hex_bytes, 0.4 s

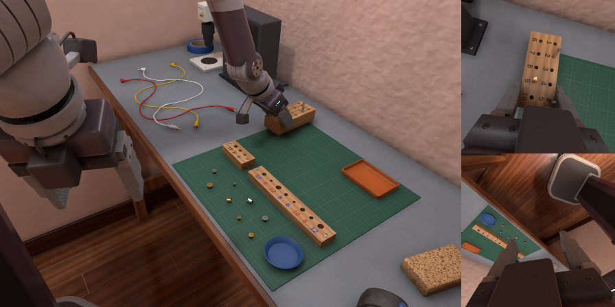R -153 283 293, 4 96 27, -99 7 -9, 79. L 138 501 806, 47 81 35, 60 0 -80, 59. Camera 549, 0 61 79, 100 -1 0

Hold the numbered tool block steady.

6DA6CA8D880B7D62534A78FC84556E6E87F497C796
